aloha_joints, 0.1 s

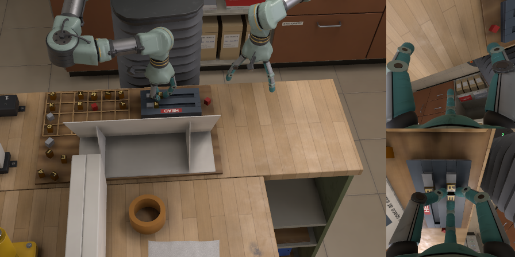R joints 83 21 -94 116 -133 106 99, 394 -40 896, 0 -1 -100, -81 59 -1, 16, tips 0 -16 147, 15 9 147, -14 8 147. L joints 104 53 -103 115 -115 102 -60, 443 261 990, 0 0 -100, 0 -100 0, 142, tips 0 82 147, 71 -41 147, -71 -41 147. Torso joints 375. Base. Camera 1572 -191 2214, -60 14 -78, 19 98 2
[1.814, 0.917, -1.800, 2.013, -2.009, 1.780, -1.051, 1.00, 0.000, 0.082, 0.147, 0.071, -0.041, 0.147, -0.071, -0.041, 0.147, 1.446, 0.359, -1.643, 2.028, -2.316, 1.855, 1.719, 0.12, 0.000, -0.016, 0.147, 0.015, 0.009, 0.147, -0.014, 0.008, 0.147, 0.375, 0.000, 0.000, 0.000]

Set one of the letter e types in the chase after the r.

[1.814, 0.917, -1.800, 2.012, -2.009, 1.781, -1.051, 1.00, 0.000, 0.082, 0.147, 0.071, -0.041, 0.147, -0.071, -0.041, 0.147, 1.446, 0.364, -1.643, 2.033, -2.317, 1.855, 1.720, 0.13, 0.000, -0.018, 0.147, 0.016, 0.010, 0.147, -0.015, 0.009, 0.147, 0.375, 0.000, 0.000, 0.000]
